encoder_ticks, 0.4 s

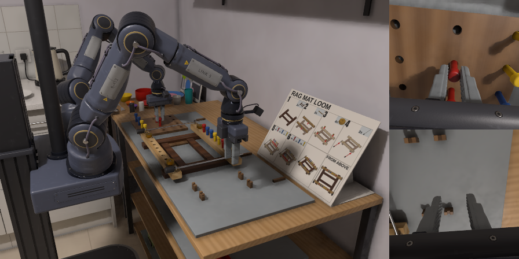R joints 17 24 -2 93 -22 58 -7, 460 -379 154, 0 0 -100, 0 -100 0, 35. L joints 29 35 24 106 -47 49 -66, 444 287 64, 0 0 -100, -100 1 0, 17. Torso joints 514. Base. Camera -33 -1215 645, 37 85 -38, 91 -41 -1
2236,2324,2028,3103,1800,2710,1965,35,2382,2445,2326,3251,1517,2607,1297,17,514,0,0,2048

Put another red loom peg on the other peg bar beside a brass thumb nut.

2236,2323,2028,3104,1800,2710,1964,35,2380,2398,2352,3244,1560,2656,1272,13,514,0,0,2048
